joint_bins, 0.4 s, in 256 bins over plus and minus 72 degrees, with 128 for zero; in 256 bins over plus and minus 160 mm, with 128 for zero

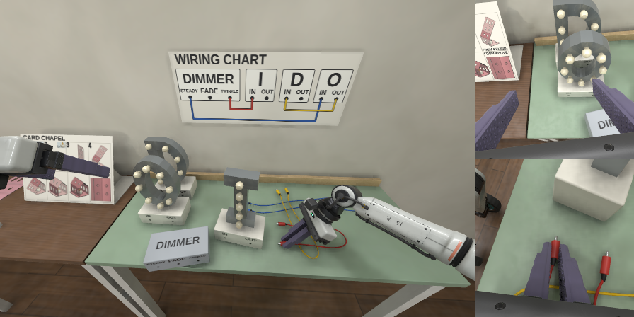R joints 54 44 -70 82 -85 67 -68, 486 -157 17, -4 52 -86, 100 8 0, 12. L joints 23 79 10 134 -106 92 45, 441 380 349, 67 6 -74, 9 -100 0, 111. Torso joints 400. Base. Head 2 34. Camera 158 3 588, 83 3 -56, 3 -100 0

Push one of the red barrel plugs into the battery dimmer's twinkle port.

126 138 126 161 112 115 174 0 128 128 128 128 128 128 128 221 128 128 128 128 128 128
